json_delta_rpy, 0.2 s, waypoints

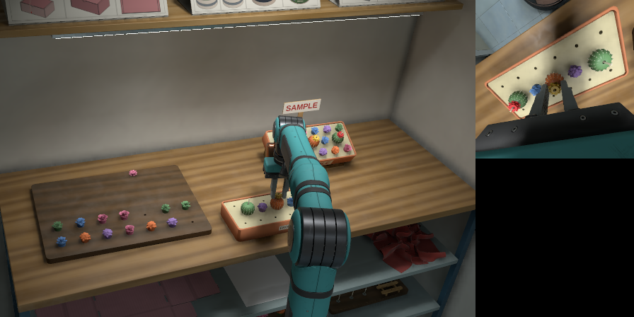R 676 -124 100, 0 0 -100, 8 100 0, 24. Base. Camera -756 440 1190, 81 -24 -54, -22 -97 10

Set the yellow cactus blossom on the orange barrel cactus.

{"arm": {"position": {"x": 0.6, "y": -0.4, "z": -5.7}, "rotation": {"roll": -0.1, "pitch": 0.0, "yaw": 0.0}, "grip": 0.20}, "base": {"forward": -0.1, "left": 0.0, "turn_left": 0.0}}
